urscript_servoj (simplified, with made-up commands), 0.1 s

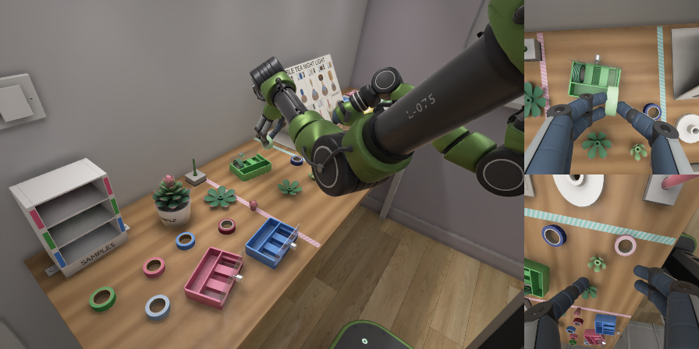R joints 13 -9 120 32 -75 155, 458 -215 907, 2 25 -97, -95 -31 -10, 62, tips 0 -41 145, 12 38 146, -12 39 146. L joints -26 30 73 33 -76 104, 640 -104 927, 27 -3 -96, -11 -99 0, 11, tips 0 14 144, 12 -14 146, -12 -14 146. Torso joints 667. Base. Camera 131 523 1354, 52 -62 -58, -75 -66 4
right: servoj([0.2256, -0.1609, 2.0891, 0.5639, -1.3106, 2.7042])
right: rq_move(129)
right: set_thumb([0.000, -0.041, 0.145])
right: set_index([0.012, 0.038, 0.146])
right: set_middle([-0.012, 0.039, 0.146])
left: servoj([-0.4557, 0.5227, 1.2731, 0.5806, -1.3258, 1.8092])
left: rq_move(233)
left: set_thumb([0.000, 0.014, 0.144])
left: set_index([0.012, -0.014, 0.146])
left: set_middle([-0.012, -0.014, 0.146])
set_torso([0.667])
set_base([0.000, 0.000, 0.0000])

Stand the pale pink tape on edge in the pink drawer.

right: servoj([0.1692, -0.2064, 2.0991, 0.3872, -1.2617, 2.6828])
right: set_middle([-0.012, 0.039, 0.147])
left: servoj([-0.4952, 0.6511, 1.0241, 0.4347, -1.2601, 1.7569])
left: rq_move(255)
left: set_thumb([0.000, 0.005, 0.140])
left: set_index([0.012, -0.006, 0.143])
left: set_middle([-0.012, -0.007, 0.143])
